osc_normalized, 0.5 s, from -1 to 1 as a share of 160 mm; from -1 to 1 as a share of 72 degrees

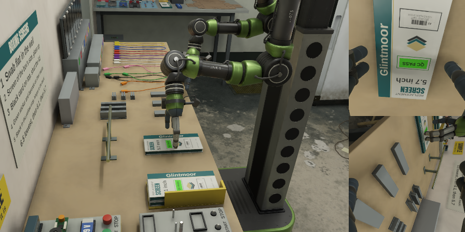R 317 -59 911, 36 80 -47, 19 43 88, 126, tips 0 -75 146, 12 75 146, -12 74 147. L 423 282 850, 0 0 -100, 1 100 0, 100, tips 0 59 145, 12 -58 147, -12 -58 146. Base. Camera 590 1213 1463, -15 -85 -50, -99 15 5

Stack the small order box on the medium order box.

[0.000, 0.000, 0.000, 0.000, 0.000, 0.000, -1.00, 0.000, 0.000, 0.000, 0.000, 0.000, 0.000, 0.000, 0.000, 0.000, -0.001, -0.002, -0.147, 0.000, 0.000, 0.000, -0.59, 0.000, 0.000, 0.000, 0.000, 0.000, 0.000, 0.000, 0.000, 0.000, 0.000, 0.000, 0.000]
